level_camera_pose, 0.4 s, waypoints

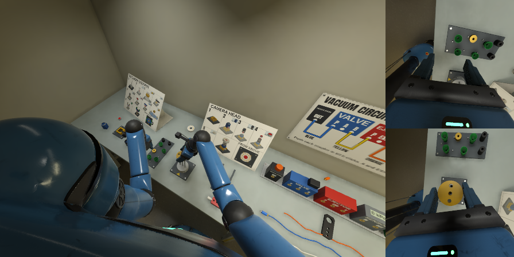R -64 732 414, -47 87 13, 27 1 96, 59. L -268 749 440, 0 100 0, 52 0 86, 71. Base. Camera 901, 0 77 64, 100 0 0
R484683354453587513527501596059 L433687360500600500552500586071 B500500500

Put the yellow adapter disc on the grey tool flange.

R484685353454588513528500596049
